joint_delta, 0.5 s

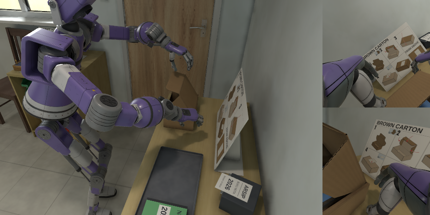R joints 91 46 -100 92 25 -23 84, 588 -112 83, 16 37 -92, 96 16 23, 55, tips 15 12 124, 21 82 126, 4 82 125, -13 82 122. L joints 87 44 -60 116 44 -69 45, 553 79 279, 25 -10 -96, -89 37 -27, 56, tips 15 -11 124, 21 -83 126, 4 -82 125, -12 -83 121. Torso joints 469. Base. Camera 462 -975 774, -1 82 -57, 100 1 0

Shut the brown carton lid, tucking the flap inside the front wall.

R470443513438488514500501t500500500i500499500m500500500r500500500 L517368455499414412587501t500500500i500500500m500500500r500500500 B500500500
